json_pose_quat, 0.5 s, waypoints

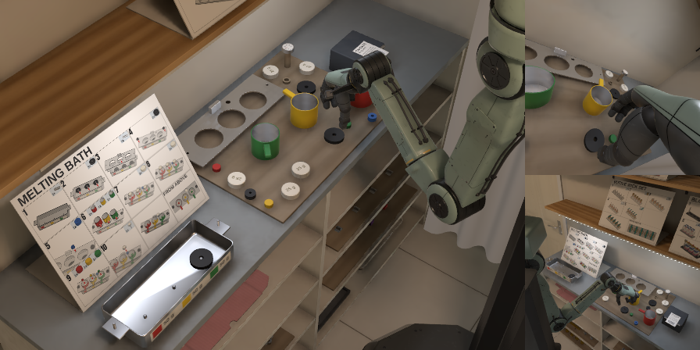R 351 -412 95, 0 0 -100, 35 -94 0, 63, tips 19 15 149, 31 98 150, 8 97 150, -14 49 80. Base. Camera 479 1080 1422, 3 -69 -72, -100 -4 0
{"arm": {"position": [0.351, -0.412, 0.095], "rotation": [0.000, 0.984, 0.177, -0.001], "gripper": 0.063, "thumb": [0.019, 0.015, 0.149], "index": [0.031, 0.098, 0.150], "middle": [0.008, 0.097, 0.150], "ring": [-0.014, 0.049, 0.080]}, "base": [0.000, 0.000, 0.000]}

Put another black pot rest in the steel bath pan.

{"arm": {"position": [0.352, -0.411, 0.025], "gripper": 0.064, "index": [0.031, 0.097, 0.150]}}
